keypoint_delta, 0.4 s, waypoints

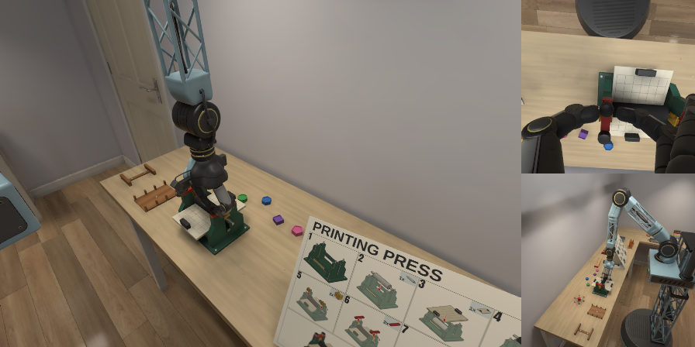R -152 497 559, 0 100 0, -74 0 67, 24, tips 0 -25 158, 30 124 157, 0 23 160, -30 124 157. Base. Camera 640, -2 56 83, 100 3 0

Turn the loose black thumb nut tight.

R501499499499501526501501474t500504500i500499501m500492500r500499501
